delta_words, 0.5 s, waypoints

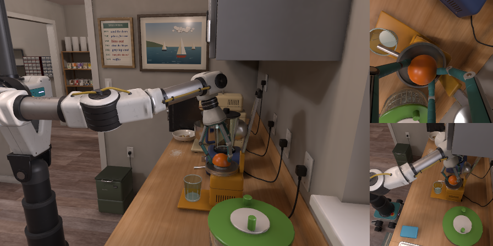R 155 376 838, 31 95 -4, 94 -31 -15, 44, tips 0 -56 201, 12 8 200, -13 9 200. Camera 571, 0 27 96, 100 0 0

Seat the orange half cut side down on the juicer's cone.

R right 1 down 2 near 1 tipaway 0 close 14t500504500i500500501m500500501
